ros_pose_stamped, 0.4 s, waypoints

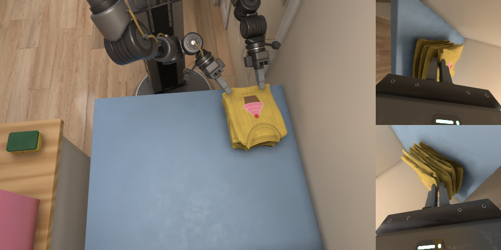R 375 103 845, 80 35 -49, -56 13 -82, 6. L 402 225 843, 81 -13 -57, 56 -13 82, 7. Camera 783 -210 1687, -37 14 -92, 38 93 -1
right_pose: {position: {x: 0.3746, y: 0.1029, z: 0.8452}, orientation: {x: -0.630, y: 0.590, z: -0.200, w: 0.464}}
right_gripper: {position: 0.0063}
left_pose: {position: {x: 0.4020, y: 0.2248, z: 0.8430}, orientation: {x: 0.684, y: 0.563, z: 0.307, w: 0.347}}
left_gripper: {position: 0.0071}

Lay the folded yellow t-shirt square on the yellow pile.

right_pose: {position: {x: 0.3728, y: 0.1037, z: 0.8452}, orientation: {x: -0.631, y: 0.593, z: -0.196, w: 0.460}}
right_gripper: {position: 0.0055}
left_pose: {position: {x: 0.4002, y: 0.2255, z: 0.8430}, orientation: {x: 0.687, y: 0.565, z: 0.303, w: 0.343}}
left_gripper: {position: 0.0057}
